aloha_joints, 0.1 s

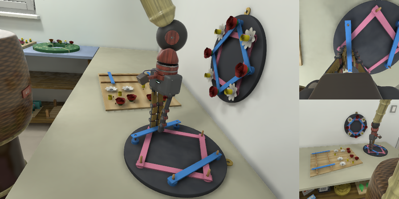R joints 14 42 30 74 -1 33 -40, 653 -156 832, -1 -1 -100, 45 -89 0, 17. Torso joints 313. Base. Camera 513 -656 1161, 18 89 -42, 98 -15 10
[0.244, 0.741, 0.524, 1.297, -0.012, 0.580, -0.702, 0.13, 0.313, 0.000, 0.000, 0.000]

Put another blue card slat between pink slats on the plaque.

[0.247, 0.746, 0.526, 1.296, -0.012, 0.574, -0.705, 0.09, 0.313, 0.000, 0.000, 0.000]
